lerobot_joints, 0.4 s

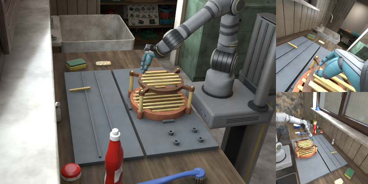R joints -48 -1 -28 117 -45 69 139, 439 8 191, 36 0 -93, -3 -100 -1, 7, tips 13 25 105, 13 53 105, 5 36 62. Torso joints 538. Base. Camera 793 1138 779, -25 -82 -51, -97 25 6
{"j1.pos": -48.3, "j2.pos": -0.5, "j3.pos": -27.7, "j4.pos": 117.0, "j5.pos": -45.3, "j6.pos": 68.5, "j7.pos": 139.1, "grip.pos": 9, "thumb_x.pos": 12.7, "thumb_y.pos": 25.4, "thumb_z.pos": 104.6, "index_x.pos": 12.9, "index_y.pos": 53.5, "index_z.pos": 105.1, "middle_x.pos": 5.0, "middle_y.pos": 36.5, "middle_z.pos": 62.0, "t1.pos": 538.3, "forward.pos": 0.0, "left.pos": 0.0, "turn_left.pos": 0.0}

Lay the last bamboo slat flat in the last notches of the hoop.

{"j1.pos": -35.0, "j2.pos": 18.9, "j3.pos": -32.7, "j4.pos": 99.0, "j5.pos": -32.8, "j6.pos": 55.9, "j7.pos": 120.3, "grip.pos": 8, "thumb_x.pos": 12.9, "thumb_y.pos": 24.7, "thumb_z.pos": 104.2, "index_x.pos": 12.9, "index_y.pos": 53.6, "index_z.pos": 105.1, "middle_x.pos": 4.9, "middle_y.pos": 36.1, "middle_z.pos": 61.7, "t1.pos": 538.3, "forward.pos": -0.1, "left.pos": 0.0, "turn_left.pos": 0.0}
